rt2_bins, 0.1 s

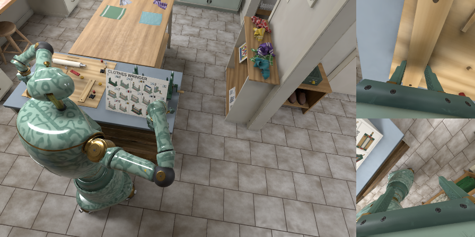R 341 -331 273, 0 0 -100, 0 -100 0, 110. L 98 681 24, -13 -12 -98, 64 -77 1, 45. Base. Camera -39 -686 1219, 46 29 -84, 64 -76 9

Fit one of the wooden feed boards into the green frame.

0 128 128 128 128 128 128 0 128 128 129 128 128 128 173 128 128 128
